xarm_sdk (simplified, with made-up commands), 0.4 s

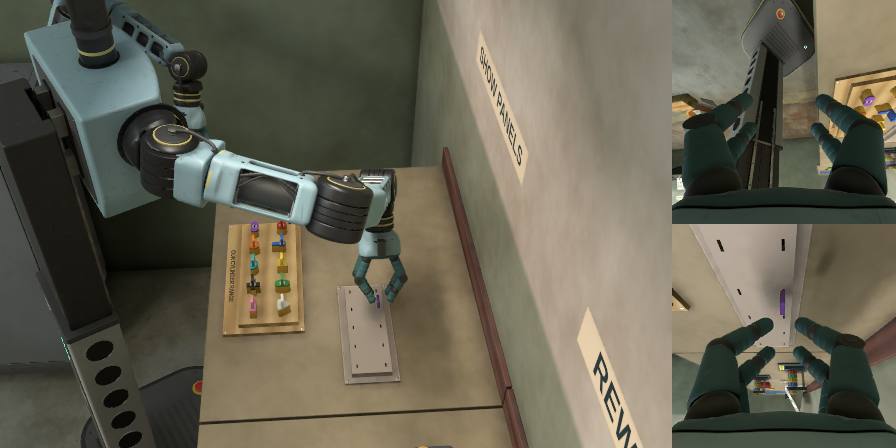R 411 -346 83, -22 -41 -88, 88 -47 0, 21, tips 19 -18 131, 19 19 131, -19 19 131, -19 -18 131. L 230 188 134, -30 -31 -90, 72 -70 0, 64, tips 18 40 131, 19 -40 131, -19 -40 131, -19 40 131. Base. Camera -209 -1192 1255, 38 62 -68, 85 -53 -1
right.set_servo_cartesian([411.4, -345.8, 83.0, 179.9, 27.9, 61.7])
right.set_gripper_position(160)
right.move_thumb(18.7, -18.3, 130.8)
right.move_index(18.6, 18.9, 130.9)
right.move_middle(-18.6, 18.5, 131.0)
right.move_ring(-18.6, -18.4, 131.0)
left.set_servo_cartesian([229.8, 188.2, 133.8, 179.9, 25.2, 45.8])
left.set_gripper_position(490)
left.move_thumb(18.1, 40.2, 130.9)
left.move_index(18.6, -40.4, 131.3)
left.move_middle(-18.6, -40.0, 131.4)
left.move_ring(-18.6, 40.2, 131.1)
base.move(0.0, 0.0, 0.0)

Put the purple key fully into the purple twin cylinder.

right.set_servo_cartesian([410.0, -343.6, 66.1, 180.0, 27.9, 61.2])
right.set_gripper_position(93)
right.move_thumb(18.7, -14.3, 130.8)
right.move_index(18.6, 13.9, 130.9)
right.move_middle(-18.6, 13.5, 131.0)
right.move_ring(-18.6, -13.4, 131.0)
left.set_gripper_position(492)
left.move_thumb(18.1, 40.4, 130.9)
left.move_index(18.6, -40.1, 131.5)
left.move_middle(-18.6, -39.8, 131.6)
left.move_ring(-18.6, 40.6, 131.1)
